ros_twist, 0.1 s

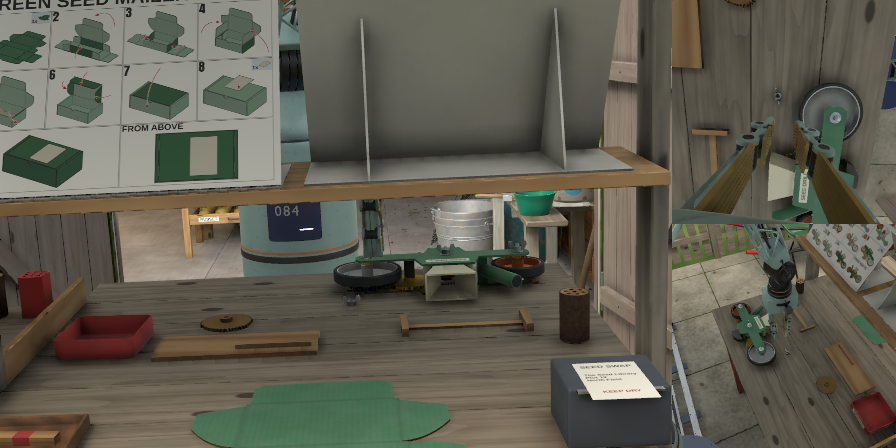R 664 180 964, 0 2 -100, -100 9 0, 33. Camera 2398 171 1363, -98 -3 -21, -2 100 -5

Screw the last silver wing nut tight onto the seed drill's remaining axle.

twist: {linear: {x: 0.040, y: -0.120, z: -0.111}, angular: {x: 0.00, y: -0.03, z: 0.32}}
gripper: {position: 0.032}
